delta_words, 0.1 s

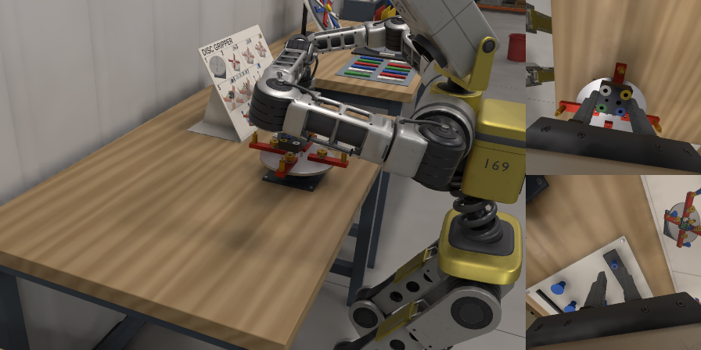R 123 586 1579, 0 100 0, -79 0 61, 25. L 98 521 1231, 0 100 -1, -91 1 41, 52. Base. Camera 662, 2 45 89, 100 -5 0

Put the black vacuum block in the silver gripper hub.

L right 15 down 9 away 49 ccw 1 close 10 B500500500
